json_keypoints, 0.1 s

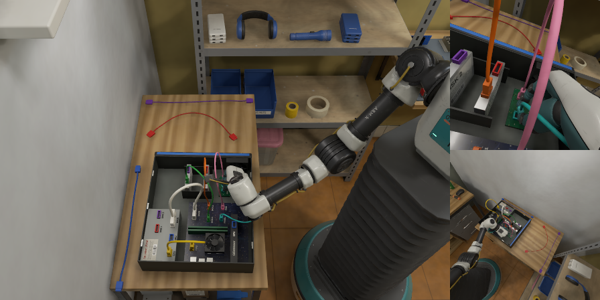R 498 -382 52, 21 -22 -95, -64 -77 3, 0, tips 11 37 124, 22 55 126, 7 45 62, -10 43 56, -22 42 51. Base. Camera 842 226 1215, -29 -52 -81, -87 50 0
{"arm": {"points": [472.1, -355.7, 166.7, 504.1, -374.3, 52.1, 491.3, -389.6, 52.7], "thumb": [11.0, 36.7, 124.1], "index": [21.6, 55.4, 125.6], "middle": [6.9, 45.1, 62.5], "ring": [-10.2, 43.0, 56.1], "little": [-21.9, 42.2, 51.1]}, "base": [0.0, 0.0, 0.000]}

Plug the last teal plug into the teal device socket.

{"arm": {"points": [472.7, -356.6, 167.0, 504.8, -374.7, 52.4, 492.2, -390.2, 53.0], "thumb": [15.8, 49.6, 120.6], "index": [18.1, 43.9, 121.3], "middle": [6.9, 45.1, 62.2], "ring": [-10.3, 43.5, 55.6], "little": [-21.5, 42.2, 51.2]}, "base": [0.0, 0.2, 0.000]}
